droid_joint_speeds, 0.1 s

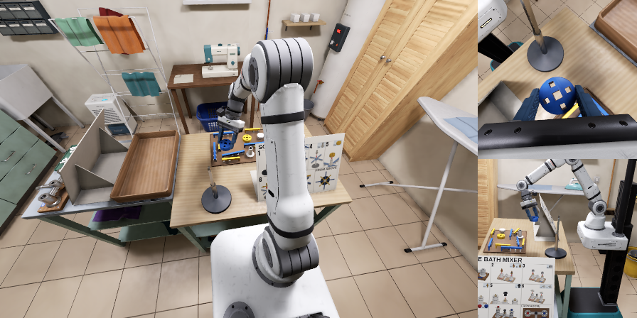R joints -5 30 99 22 74 35, 518 118 231, -37 32 -87, 65 76 0, 57. Torso joints 530. Base. Head -9 51. Camera -1 138 756, 62 -10 -78, -16 -99 0

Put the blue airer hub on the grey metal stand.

[-0.22, -0.44, 0.24, -0.10, 0.22, -0.06, 0.57, 0.000, 0.000, 0.000, 0.00, 0.00, 0.00]
